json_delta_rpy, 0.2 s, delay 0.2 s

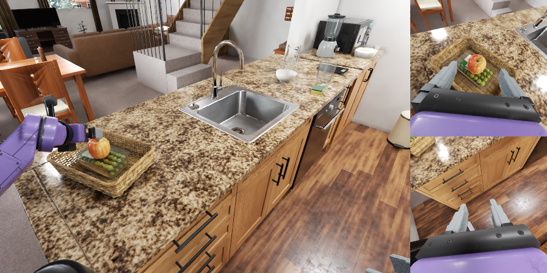R 455 -39 1115, 29 65 -70, 91 -41 0, 51. L 265 737 1125, 52 64 -57, 78 -63 0, 94. Camera 114 60 1512, 60 57 -56, 69 -72 0

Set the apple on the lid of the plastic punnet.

{}
